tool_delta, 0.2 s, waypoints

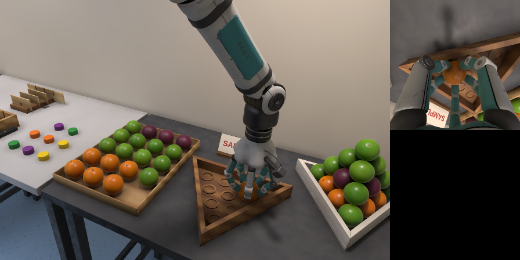R 157 488 579, 0 100 0, -83 0 56, 43, tips 0 -30 146, 28 -10 146, 17 23 146, -18 25 146, -30 -10 146. Base. Camera 1404, 2 49 87, 100 -4 0

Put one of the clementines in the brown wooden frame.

R500500508500500500487t500501499i499501500m500499500r501499500l501501500 B500500500
